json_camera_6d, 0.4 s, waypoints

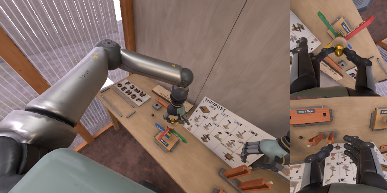R 468 281 482, -19 71 67, -69 -59 43, 27, tips 0 -23 145, 23 21 147, 0 22 147, -23 22 147. L 165 143 645, 5 72 70, -100 4 3, 20, tips 0 21 144, 23 -85 142, 0 -17 146, -23 -79 145. Base. Camera 834, 0 -69 -73
{"right": {"position": [0.468, 0.281, 0.482], "rotation": [-0.700, 0.384, -0.602, -0.688, -0.586, 0.427], "gripper": 0.027, "thumb": [0.000, -0.023, 0.145], "index": [0.023, 0.021, 0.147], "middle": [0.000, 0.022, 0.147], "ring": [-0.023, 0.022, 0.147]}, "left": {"position": [0.165, 0.143, 0.645], "rotation": [0.007, 0.696, -0.718, -0.999, 0.044, 0.032], "gripper": 0.020, "thumb": [0.000, 0.021, 0.144], "index": [0.023, -0.085, 0.142], "middle": [0.000, -0.017, 0.146], "ring": [-0.023, -0.079, 0.145]}, "base": [0.000, 0.000, 0.000]}

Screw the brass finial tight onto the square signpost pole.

{"right": {"position": [0.469, 0.281, 0.482], "rotation": [-0.701, 0.383, -0.602, -0.688, -0.587, 0.427], "gripper": 0.028, "thumb": [0.000, -0.024, 0.145], "index": [0.023, 0.021, 0.147], "middle": [0.000, 0.022, 0.147], "ring": [-0.023, 0.022, 0.147]}, "left": {"position": [0.164, 0.145, 0.647], "rotation": [0.007, 0.702, -0.712, -0.999, 0.043, 0.032], "gripper": 0.006, "thumb": [0.000, 0.006, 0.139], "index": [0.023, -0.085, 0.143], "middle": [0.000, 0.004, 0.137], "ring": [-0.023, -0.079, 0.145]}, "base": [0.000, 0.000, 0.000]}
